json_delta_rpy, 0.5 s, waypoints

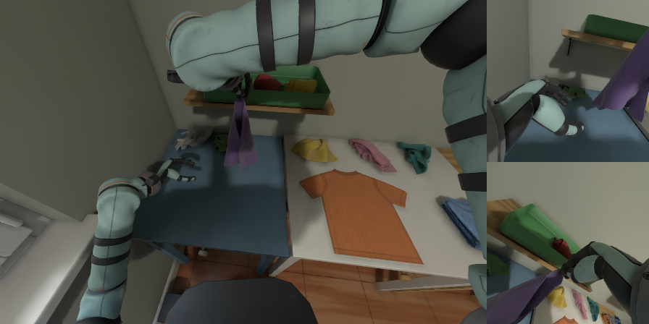R 544 -18 1141, 30 -16 -94, 83 -43 34, 0, tips 11 48 99, 18 37 103, 3 44 105. L 481 147 920, 22 -80 -56, -97 -25 -3, 43, tips 13 -12 104, 18 -67 105, 4 -67 105. Base. Head -3 41. Camera 153 -3 1345, 65 -4 -76, -5 -100 1

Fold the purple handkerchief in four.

{"right": {"position": {"x": 9.9, "y": 7.4, "z": 0.7}, "rotation": {"roll": -0.1, "pitch": -0.2, "yaw": -4.6}, "thumb": {"thumb_x": 2.8, "thumb_y": 1.1, "thumb_z": -0.3}, "index": {"index_x": -0.4, "index_y": -1.7, "index_z": -0.5}, "middle": {"middle_x": 0.7, "middle_y": -3.8, "middle_z": -2.0}}, "left": {"position": {"x": -3.8, "y": -5.2, "z": 5.2}, "rotation": {"roll": -8.5, "pitch": -0.2, "yaw": 5.4}, "grip": 0.53, "thumb": {"thumb_x": 0.1, "thumb_y": -0.4, "thumb_z": 0.0}, "index": {"index_x": 0.0, "index_y": -0.7, "index_z": 0.0}, "middle": {"middle_x": 0.0, "middle_y": 0.6, "middle_z": 0.0}}, "base": {"forward": 0.5, "left": -0.1, "turn_left": 0.0}}
